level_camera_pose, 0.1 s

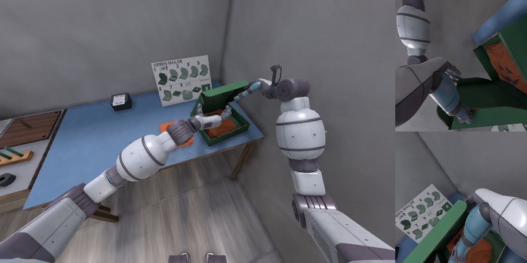R 226 403 613, -78 54 31, 48 19 86, 119, tips 16 -32 144, 30 136 151, 6 124 154. L 78 443 525, 15 6 99, -98 -9 16, 119, tips 22 11 152, 30 -129 154, 6 -130 154. Base. Head 0 50. Camera 1457, 0 77 64, 100 0 0
R556601403422554531548519586119t500500500i500500500m500500500 L519611381515506599402491516119t500500500i500500500m500500500 B500500500 E500500

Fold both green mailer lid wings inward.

R556601403422554531547519586119i503494503m503498503 L520610381522507597403491522117t500497500i500499500
